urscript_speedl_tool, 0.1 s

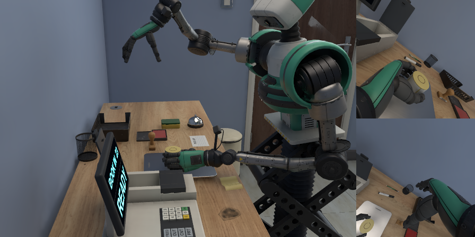R -130 205 1240, 0 100 0, -100 0 -9, 96, tips 15 -12 123, 21 106 124, 4 106 125, -13 107 122, -28 104 102. L -17 561 1188, -56 25 79, 82 2 57, 64, tips 15 -8 125, 21 -87 126, 4 -87 126, -12 -86 121, -27 -83 109. Camera 626, 0 33 94, 100 0 0

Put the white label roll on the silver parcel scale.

speedl(in_tool([0.000, 0.000, 0.000, 0.00, 0.00, 0.00]), a=5) # right
rq_move(0) # right
set_thumb([0.000, 0.000, 0.000]) # right
set_index([0.000, 0.000, 0.000]) # right
set_middle([0.000, 0.000, 0.000]) # right
set_ring([0.000, 0.000, 0.000]) # right
set_little([0.000, 0.000, 0.000]) # right
speedl(in_tool([0.000, 0.000, 0.000, 0.00, 0.00, 0.00]), a=5) # left
rq_move(72) # left
set_thumb([-0.003, 0.023, 0.000]) # left
set_index([0.000, -0.019, 0.000]) # left
set_middle([0.000, -0.019, 0.000]) # left
set_ring([0.000, -0.019, 0.000]) # left
set_little([-0.001, -0.030, 0.000]) # left
